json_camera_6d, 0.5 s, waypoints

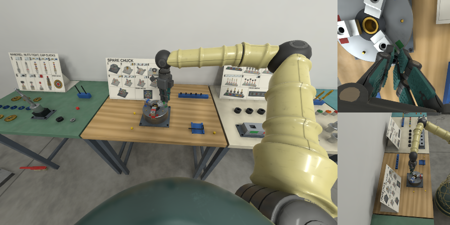R -22 -91 705, 0 70 71, 48 -62 62, 11. Base. Head -15 45. Camera 1424, 0 -71 -71
{"arm": {"position": [-0.022, -0.091, 0.705], "rotation": [-0.878, -0.338, 0.337, 0.478, -0.624, 0.618], "gripper": 0.011}, "base": [0.000, 0.000, 0.000], "head": [-0.261, 0.785]}

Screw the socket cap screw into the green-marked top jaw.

{"arm": {"position": [-0.022, -0.091, 0.706], "rotation": [-0.976, -0.154, 0.153, 0.217, -0.692, 0.689], "gripper": 0.000}, "base": [0.000, 0.000, 0.000], "head": [-0.259, 0.784]}
